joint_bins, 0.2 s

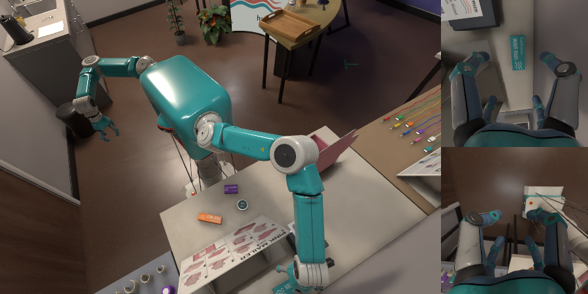R joints 69 67 -61 124 90 -90 -65, 376 -250 228, 0 1 -100, -72 70 1, 57, tips 0 -35 123, 35 0 123, 0 35 123, -35 0 123. L joints 55 130 -110 85 131 -51 -113, 88 769 199, 1 5 -100, -49 87 4, 104, tips 0 59 123, 59 0 123, 0 -59 123, -59 0 123. Torso joints 489. Base. Camera 234 702 1035, -26 -51 -82, -80 59 -11

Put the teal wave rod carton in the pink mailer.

128 128 128 128 128 128 128 115 128 128 128 128 128 128 128 128 128 128 128 128 130 109 103 124 142 154 133 211 128 128 128 128 128 128 128 128 128 128 128 128 128 128 128 128
